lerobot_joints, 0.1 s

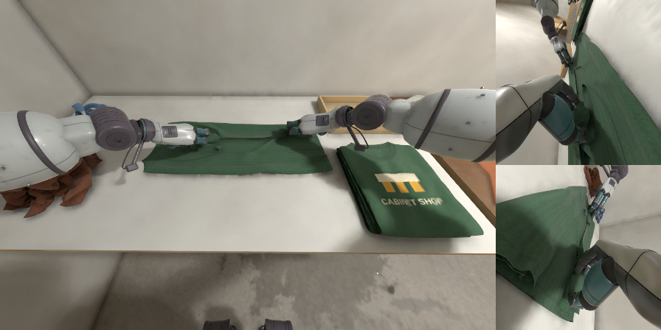R joints 120 64 -105 110 91 -20 -62, 770 -223 34, 65 3 -76, 1 100 4, 53, tips 21 21 153, 30 94 155, 5 95 155. L joints 107 71 -91 122 68 -23 -35, 698 206 45, 62 -3 -79, -11 98 -13, 53, tips 21 -22 153, 30 -94 155, 6 -95 154. Torso joints 352. Base. Head 0 52. Camera 235 0 494, 62 0 -79, 0 -100 0
{"right_j1.pos": 120.0, "right_j2.pos": 64.4, "right_j3.pos": -104.5, "right_j4.pos": 109.8, "right_j5.pos": 91.1, "right_j6.pos": -20.3, "right_j7.pos": -62.2, "right_grip.pos": 44, "right_thumb_x.pos": 21.3, "right_thumb_y.pos": 21.3, "right_thumb_z.pos": 153.2, "right_index_x.pos": 29.7, "right_index_y.pos": 94.5, "right_index_z.pos": 154.6, "right_middle_x.pos": 5.4, "right_middle_y.pos": 94.6, "right_middle_z.pos": 154.5, "left_j1.pos": 107.3, "left_j2.pos": 70.8, "left_j3.pos": -90.7, "left_j4.pos": 121.8, "left_j5.pos": 68.3, "left_j6.pos": -23.3, "left_j7.pos": -35.4, "left_grip.pos": 44, "left_thumb_x.pos": 21.4, "left_thumb_y.pos": -21.5, "left_thumb_z.pos": 153.2, "left_index_x.pos": 29.9, "left_index_y.pos": -94.4, "left_index_z.pos": 154.6, "left_middle_x.pos": 5.9, "left_middle_y.pos": -94.7, "left_middle_z.pos": 154.3, "t1.pos": 351.7, "forward.pos": 0.0, "left.pos": 0.0, "turn_left.pos": 0.0, "pan.pos": 0.0, "tilt.pos": 52.0}

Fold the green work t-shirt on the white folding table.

{"right_j1.pos": 119.9, "right_j2.pos": 64.8, "right_j3.pos": -104.3, "right_j4.pos": 109.9, "right_j5.pos": 91.8, "right_j6.pos": -20.5, "right_j7.pos": -63.0, "right_grip.pos": 45, "right_thumb_x.pos": 21.3, "right_thumb_y.pos": 21.3, "right_thumb_z.pos": 153.2, "right_index_x.pos": 29.7, "right_index_y.pos": 94.9, "right_index_z.pos": 154.4, "right_middle_x.pos": 5.5, "right_middle_y.pos": 94.7, "right_middle_z.pos": 154.5, "left_j1.pos": 107.4, "left_j2.pos": 71.0, "left_j3.pos": -90.6, "left_j4.pos": 122.0, "left_j5.pos": 68.4, "left_j6.pos": -23.5, "left_j7.pos": -35.4, "left_grip.pos": 44, "left_thumb_x.pos": 21.2, "left_thumb_y.pos": -21.7, "left_thumb_z.pos": 153.2, "left_index_x.pos": 29.8, "left_index_y.pos": -94.4, "left_index_z.pos": 154.4, "left_middle_x.pos": 6.0, "left_middle_y.pos": -95.0, "left_middle_z.pos": 154.7, "t1.pos": 351.7, "forward.pos": -0.1, "left.pos": 0.0, "turn_left.pos": 0.0, "pan.pos": 0.0, "tilt.pos": 52.0}
